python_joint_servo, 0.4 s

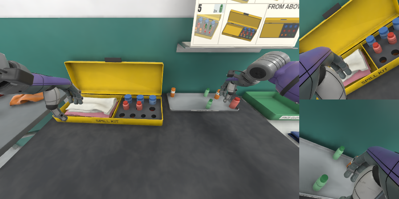R joints 121 66 -85 92 -118 68 -131, 611 -386 109, 1 0 -100, 95 -32 1, 38, tips 15 20 124, 24 73 126, 6 74 125, -10 40 66. L joints 129 79 -73 136 -103 85 -124, 434 252 193, 0 0 -100, -100 1 0, 60, tips 15 -9 124, 21 -84 125, 4 -84 125, -13 -85 121. Torso joints 342. Base. Head 0 38. Camera 196 0 414, 79 0 -61, 0 -100 0
right.servo_j([2.120, 1.151, -1.492, 1.602, -2.052, 1.180, -2.280])
right.gripper.move(0.038)
right.move_thumb(0.015, 0.020, 0.124)
right.move_index(0.024, 0.073, 0.126)
right.move_middle(0.006, 0.074, 0.125)
right.move_ring(-0.010, 0.040, 0.066)
left.servo_j([2.248, 1.378, -1.272, 2.375, -1.799, 1.476, -2.160])
left.gripper.move(0.060)
left.move_thumb(0.015, -0.009, 0.124)
left.move_index(0.021, -0.084, 0.125)
left.move_middle(0.004, -0.084, 0.125)
left.move_ring(-0.013, -0.085, 0.121)
torso.move(0.342)
base.move(0.000, 0.000, 0.000)
head.move(-0.002, 0.662)

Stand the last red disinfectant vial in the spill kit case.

right.servo_j([2.093, 1.136, -1.473, 1.369, -2.023, 1.111, -2.408])
left.servo_j([2.249, 1.378, -1.272, 2.375, -1.798, 1.477, -2.161])
left.move_middle(0.004, -0.085, 0.125)
